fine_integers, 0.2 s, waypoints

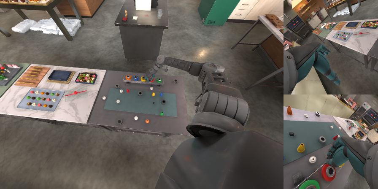R 401 -564 90, 0 -1 -100, 60 80 0, 11, tips 15 33 124, 24 58 125, 6 58 126, -10 41 58. L 553 292 437, 0 0 -100, -100 0 0, 96, tips 15 12 123, 21 -106 124, 4 -106 125, -13 -107 122. Base. Head -60 62. Camera 193 -56 819, 24 -41 -88, -86 -50 0
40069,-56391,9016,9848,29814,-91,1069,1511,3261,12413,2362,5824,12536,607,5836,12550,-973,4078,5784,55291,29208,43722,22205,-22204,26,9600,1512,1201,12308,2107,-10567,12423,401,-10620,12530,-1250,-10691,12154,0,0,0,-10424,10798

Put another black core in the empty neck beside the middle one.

40190,-58981,10416,13782,28221,-94,0,1611,4461,12113,2262,5224,12336,607,5236,12250,-972,4157,5634,55285,29239,43731,22215,-22209,8,9600,1512,1201,12308,2108,-10567,12423,401,-10620,12530,-1250,-10691,12154,1,-5,5,-10411,10795
